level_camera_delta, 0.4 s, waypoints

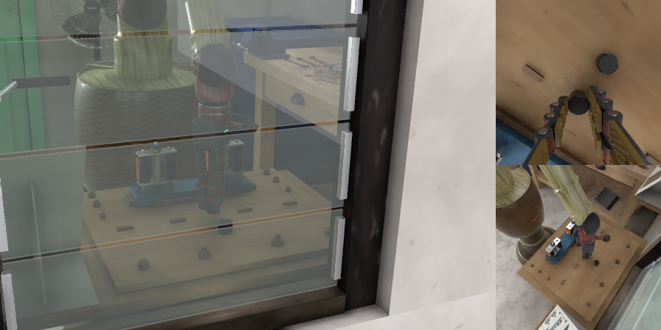R -58 534 1261, 0 100 0, -44 0 -90, 27. Base. Camera 596, 1 34 94, 100 -2 0

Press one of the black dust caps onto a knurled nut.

R410397569500500500473 B500500500
